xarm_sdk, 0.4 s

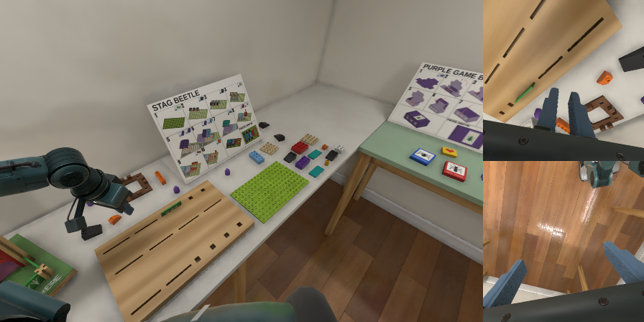R 271 -388 281, 1 1 -100, 0 100 1, 110. L 355 417 108, 26 0 -97, -2 100 0, 16. Base. Camera 110 23 582, 72 20 -66, 27 -96 0
right.set_servo_cartesian([270.8, -388.0, 281.4, 179.7, 0.6, -179.9])
right.set_gripper_position(850)
left.set_servo_cartesian([354.7, 417.2, 107.9, -180.0, 14.9, -179.0])
left.set_gripper_position(122)
base.move(0.0, 0.0, 0.0)

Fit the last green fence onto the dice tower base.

right.set_servo_cartesian([270.6, -388.0, 281.6, 179.7, 0.6, -179.9])
left.set_servo_cartesian([425.1, 352.8, 83.0, -180.2, 15.1, -207.8])
